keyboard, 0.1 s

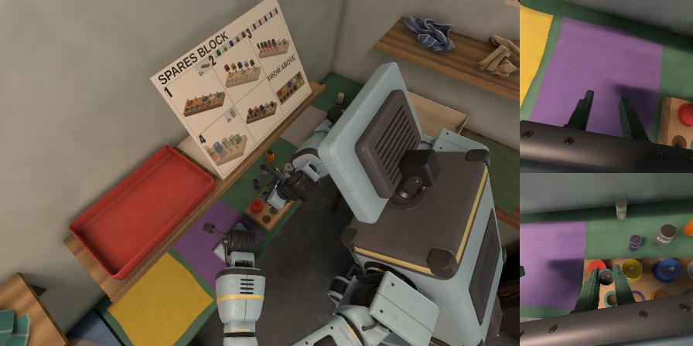R -33 852 452, -55 78 30, 47 -1 88, 21. L -171 885 301, -38 86 33, 64 -1 77, 38. Base. Camera 969, -5 84 54, 100 6 0

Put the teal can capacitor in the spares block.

R> d7 f4 s5 k1 l2 x11
